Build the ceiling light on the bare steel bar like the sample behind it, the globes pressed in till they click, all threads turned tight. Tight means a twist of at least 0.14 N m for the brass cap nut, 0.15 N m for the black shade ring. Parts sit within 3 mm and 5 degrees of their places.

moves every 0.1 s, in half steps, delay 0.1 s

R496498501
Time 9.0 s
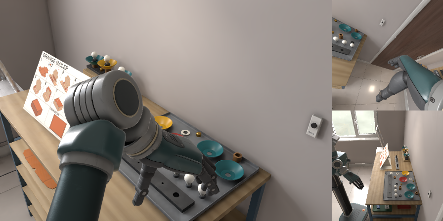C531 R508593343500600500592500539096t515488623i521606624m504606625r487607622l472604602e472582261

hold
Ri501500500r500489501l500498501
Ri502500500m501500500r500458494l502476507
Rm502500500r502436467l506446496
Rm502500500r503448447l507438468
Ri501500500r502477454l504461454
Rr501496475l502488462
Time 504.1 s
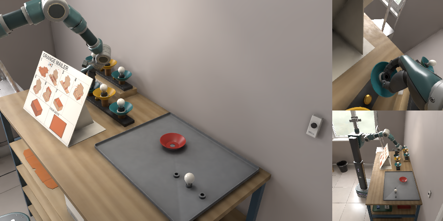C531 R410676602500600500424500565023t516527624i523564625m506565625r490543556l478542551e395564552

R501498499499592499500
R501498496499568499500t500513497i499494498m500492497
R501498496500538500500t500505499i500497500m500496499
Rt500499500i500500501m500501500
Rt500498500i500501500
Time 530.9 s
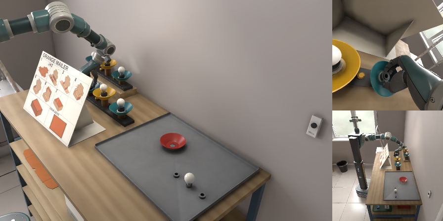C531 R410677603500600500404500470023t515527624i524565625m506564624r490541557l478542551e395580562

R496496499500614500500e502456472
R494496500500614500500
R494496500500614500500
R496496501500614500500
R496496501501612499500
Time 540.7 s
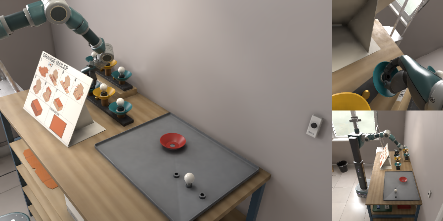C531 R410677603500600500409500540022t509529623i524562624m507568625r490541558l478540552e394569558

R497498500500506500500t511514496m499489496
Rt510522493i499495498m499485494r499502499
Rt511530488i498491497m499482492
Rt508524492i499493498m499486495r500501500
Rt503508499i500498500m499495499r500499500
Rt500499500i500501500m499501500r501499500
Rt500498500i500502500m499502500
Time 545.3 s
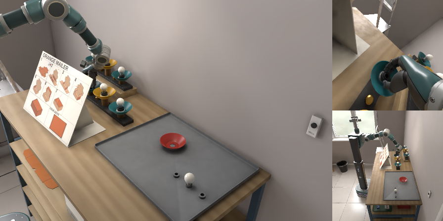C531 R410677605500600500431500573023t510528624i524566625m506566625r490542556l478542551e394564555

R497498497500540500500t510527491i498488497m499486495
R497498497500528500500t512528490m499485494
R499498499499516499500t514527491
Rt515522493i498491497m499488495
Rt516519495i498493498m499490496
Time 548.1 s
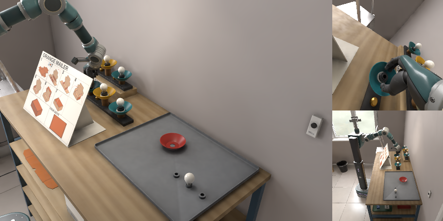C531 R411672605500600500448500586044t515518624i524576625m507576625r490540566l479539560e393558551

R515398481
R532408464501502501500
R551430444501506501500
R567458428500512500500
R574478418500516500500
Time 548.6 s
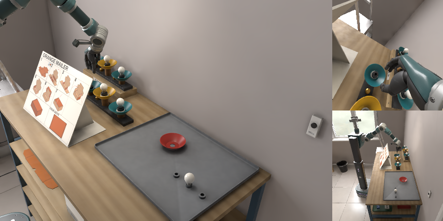C531 R418649598500600500449500586044t515517624i524576625m507576625r490540566l479539560e386543544

R575488417500516500500
R576492415500516500500
R575494417500516500500
R573492415499516499500
R573494415499516499500
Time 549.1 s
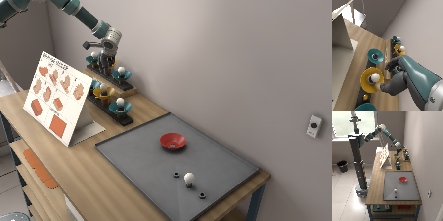C531 R440645573500600501464499593044t515517624i524576625m507576625r490540566l479539560e391547534

R571498415499520499500
R568506413499524499500
R564512411499526499500
R558520411500530500500e526552439
R551528410499534499500e524554415
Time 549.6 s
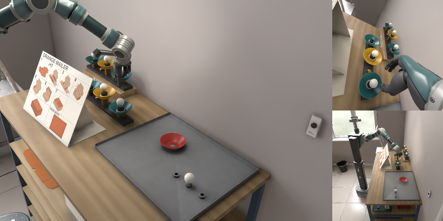C531 R457646552500600500481500598044t515517624i524576625m507576625r490540566l479539560e396555527

R544536409499536499500e514554408
R535542415499538499500e508554414
R528546422499540499500e503552422
R523550427499540499500e499548438
R519550432499538499500e499546455
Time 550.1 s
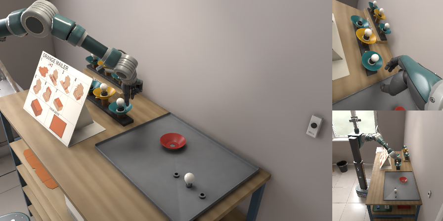C531 R469657529499600500514500599044t515517624i524576625m507576625r490540566l479539560e399567504

R517548436499536499500e498546459
R513540446499530499500e497542463
R506526462499522499500e498532473
R500514480499512499500
R498504493
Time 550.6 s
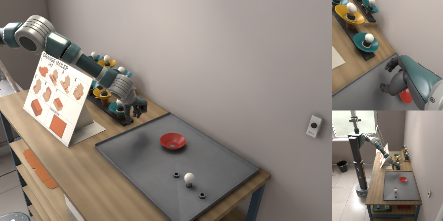C531 R474669513499600500543500590044t515517624i524576625m507576625r490540566l479539560e397576492

hold
R497498503500500500500
hold
B498500500
B494498500
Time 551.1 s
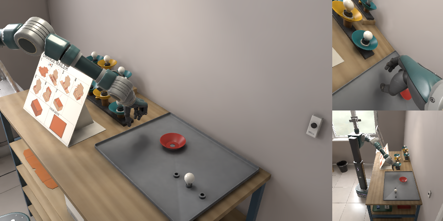C531 R474669512500600500544500590044t515517624i524576625m507576625r490540566l479539560e397577492

B486496500
B479494500
B471493500
B466492500
B460490500
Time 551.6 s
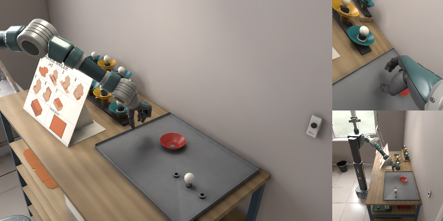C531 R480669506500600500544500590044t515517624i524576625m507576625r490540566l479539560e403577486

B456489500
R496498501 B452488500
B450487500
B447486500
B446486500
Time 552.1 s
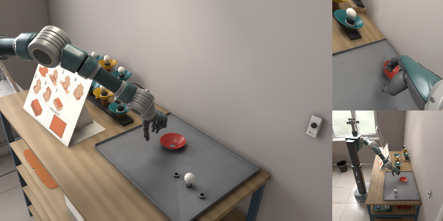C531 R496669488500600500544500590044t515517624i524576625m507576625r490540566l479539560e419577467

B446487500
B448487500
B450488500
B453488500
B457489500
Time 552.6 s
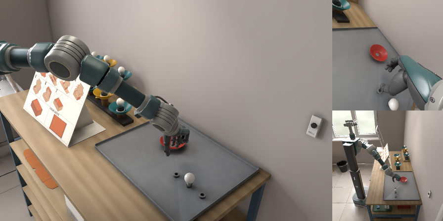C531 R515669466500600500544500590044t515517624i524576625m507576625r490540566l479539560e438577445

B462490500
B468492500
B474493500
B481495500
B487497500
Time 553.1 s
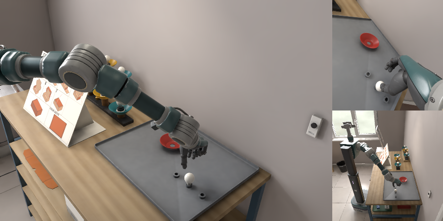C531 R529669450500600500544500590044t515517624i524576625m507576625r490540566l479539560e452576429

hold
hold
hold
hold
hold
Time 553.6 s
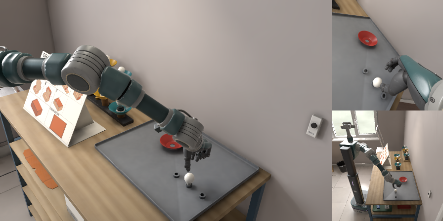C531 R530669449500600500544500590044t515517624i524576625m507576625r490540566l479539560e453576428

hold
hold
hold
hold
R493508493
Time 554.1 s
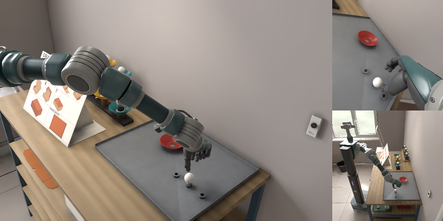C531 R530669449500600500544500590044t515517624i524576625m507576625r490540566l479539560e453577428

R490522487
R491540486
R493552490
R494548494
R494532500t500503500i500498500m500498500
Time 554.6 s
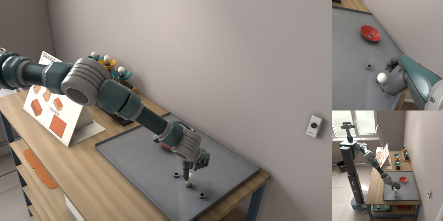C531 R529680445500600500544500590044t515517624i524576625m507576625r490540566l479539560e453586424

Rt500505500i500492500m500492500
R496500501i500490500m500490500
Rt500504500i500496500m500496500
Rt500503500i500497500m500496500
Rt500498500i500501500m500501500
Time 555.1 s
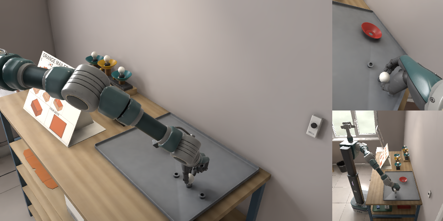C531 R529682446500600500544500590031t515522624i524569625m507569625r490540566l479539560e453588424

Rt500506499i499496499m499496499r500500499l500500499
Rt501515497i499492498m499493498r500500497l500500497
Rt502522494i498489497m499489496
Rr500500497
Rt501521494i499489497m500490496r500500497l501501497
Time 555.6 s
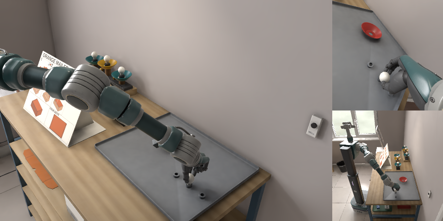C531 R529682446500600500544500590027t515525624i523567625m506566625r490540563l479539557e453588424

R496498504t501520495
Rr500500497
R494498503r500500497l500500498
hold
Rr500501498l500500498
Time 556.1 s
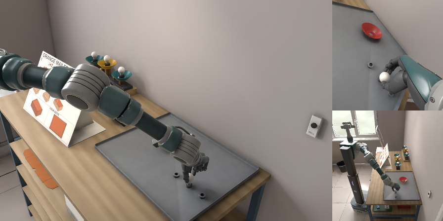C531 R529682446500600500544500590027t515525624i524566625m506566624r490540559l479540554e453587424

hold
R496492501
R494480503501498499500t503521494r499501499l500501499
R490462510
R479446522500496500500t503521494i498489497m500488496
R463444542500492500500t500507498i499498500m500497500r500501499l500501499
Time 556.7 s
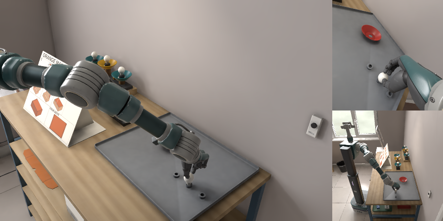C531 R528678447500600500544500590006t516538621i523558623m506560622r490541557l478541552e452584424

R445454566500488500500t498484505i501510503m500509504r500499507l500498506
R436468580500486500500
R454482559500490500500r500499506
Rt499494502m500503501
Rr500500502l501500502
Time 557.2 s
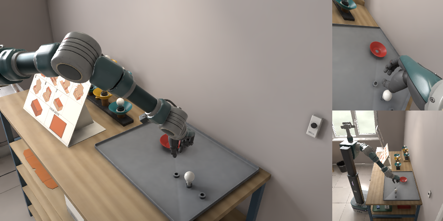C531 R517668462500600500535500594021t515529623i524565625m506565625r490540563l478539557e449567425

R497498500500500500500
R500498497t500494500i500506500m500506500r500500502
R507498487500502500500t500489500i500511500m500511500
R521500470500506500500t500490500r500500501
R537500450500512500500
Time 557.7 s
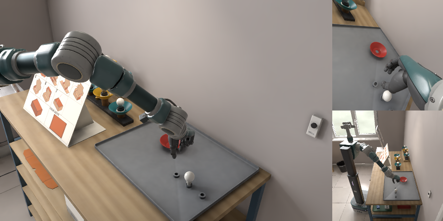C531 R518667461500600500535500594033t515523625i524571625m506571625r490540565l479539559e449567425

R544502443500512500500
R541506446500512500500
R528512460500508500500
R512518479
R503516494499502499500
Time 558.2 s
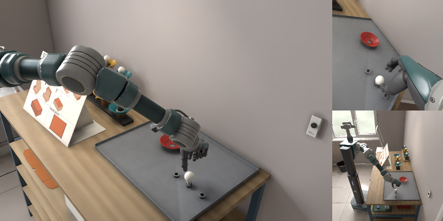C531 R528669448500600500544500590045t515517625i524577625m506577625r490540566l479539559e451576424

hold
hold
hold
hold
hold
R496502504494500500500
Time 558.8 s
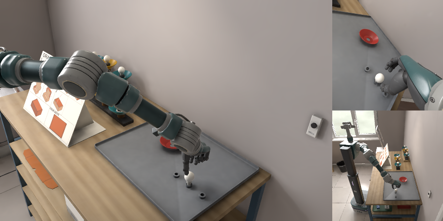C531 R529672447500600500545500589045t515517625i524577625m506577625r490540566l479539559e452578424

R497508509486500500500
R497518514476500502500
R496526516473500502500
R496534510480500500500e515520525
R497538500490500499500e506538497
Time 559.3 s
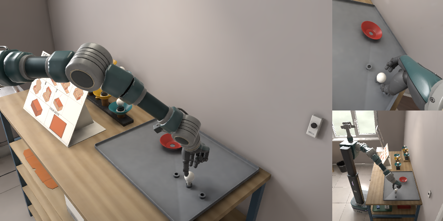C531 R529676449499599483545515588045t515517625i524577625m506577625r490540566l479539559e454576432

R497530494e503538491
R494520494t500504500i500498500m500498500e504530496
R494510500t500506500i500493500m500492500e503520500
Ri500490500m500490500
Rt500505500i500496500m500495500
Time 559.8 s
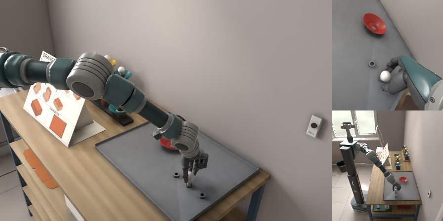C531 R529683448499598481545517588037t515521625i524573625m506572625r490540566l479539559e455582430

Rt500505500i500496500m500496500
Rt501504499i500499500m500499499
Rt501512497i499494499m500494498r500500498l500500498
Rt502520494i499491497m500490496r500500497
Rt502522494i498489497m500489496l501500497
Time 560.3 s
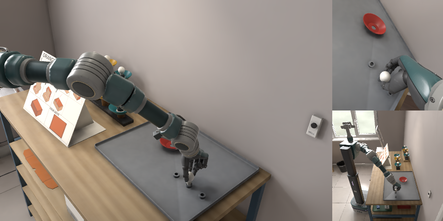C531 R529682448499598481545517588030t515524624i524569625m506568625r490540565l479539558e455582430

R497496500i498488497m500488496r500500497
R496490501r500500497l501501497
R496484504
R496476504501498501500t501522494m499490497r500500497l500500498
R496468504506498500500l500500498
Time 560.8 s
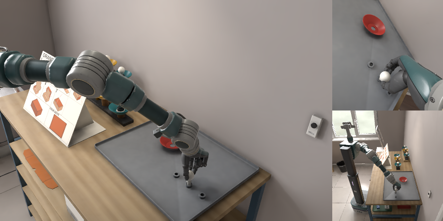C531 R529680448499598481545517588029t515524624i523568625m506567625r490540561l479540555e455580430

R496454504511498500500r500501497l500500498
R493440504517498500500
R494434503520498500500
R496436504520498500500i499489497m500489496r500501498l500501499
R496454504516498498500
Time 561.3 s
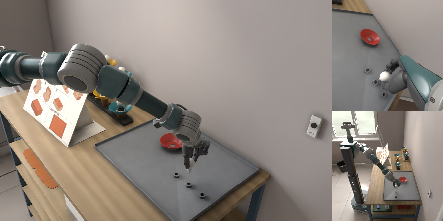C531 R529667450500600494543506590028t515525624i523568625m505567625r490541558l479540552e452575426

R496470504510498498500
Rr499501499l500501499
R497494503
hold
hold
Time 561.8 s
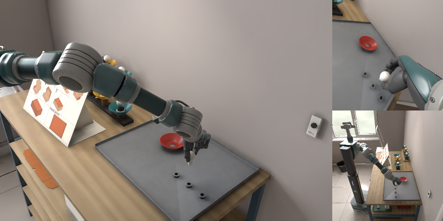C531 R529662450500600500542500591028t515525624i524568625m506567625r490542556l478542551e450573423

hold
R489496509500498500500
R479492522500496500500
R463488545500492500500e499468518
R447484563500488500500e496454524
R438482579500484500500e496452530
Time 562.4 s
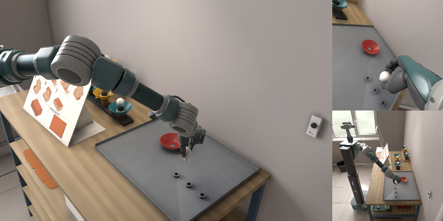C531 R524660457500600500538500592028t515525624i524568625m506567625r490542556l478542551e449569424

R432478585500484500500e495452531
R429478588500484500500e493454533
R429478588500482500500
R431480586501482501500
R432478587501484501500
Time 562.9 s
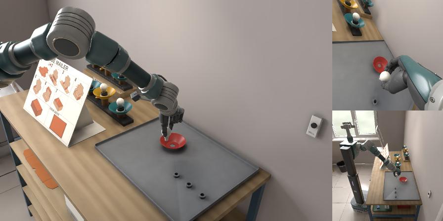C531 R507655479501600500523500597028t515525624i524568625m506567625r490542556l478542551e446554431

R432478587500484500500
R429478588500482500500
R429478588501482501500
R432478587501484501500
R432480587500484500500
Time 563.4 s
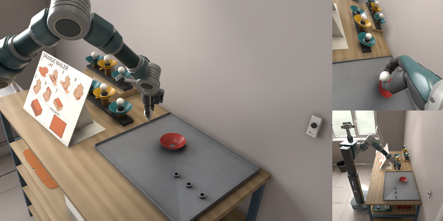C531 R488649505500600500507500600028t515525624i524568625m506567625r490542556l478542551e443544442

R429480588500482500500
R429480588500482500500
R429480588500484500500e499490550
R432482587501484501500
R431484586501484501500
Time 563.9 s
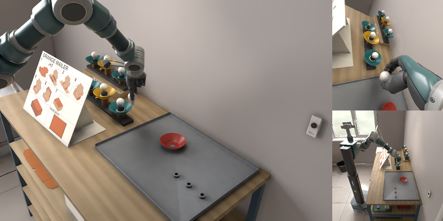C531 R472644526500600499492501600028t515525624i524568625m506567625r490542556l478542551e442539453

R431488586500484500500
R429488588500484500500
R429490588501484501500
R431492586503484500500
R431494586501484499500t500521494r500501500
